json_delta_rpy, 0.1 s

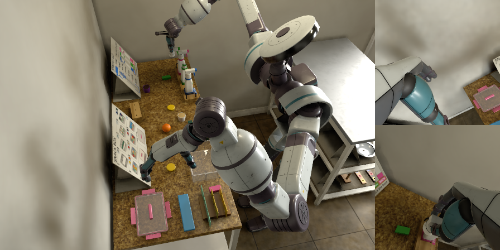R 467 -773 276, 0 -2 -100, -18 -98 2, 16, tips 21 39 153, 35 73 155, 9 76 154. L 664 446 634, 0 0 -100, -100 0 0, 119, tips 21 14 152, 30 -130 154, 6 -130 154. Base. Camera 703 980 1398, -12 -67 -73, -98 21 -3

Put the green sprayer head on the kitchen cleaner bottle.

{"right": {"position": {"x": -14.0, "y": 15.7, "z": 1.0}, "rotation": {"roll": 0.1, "pitch": -0.1, "yaw": 2.2}, "grip": 0.01}}
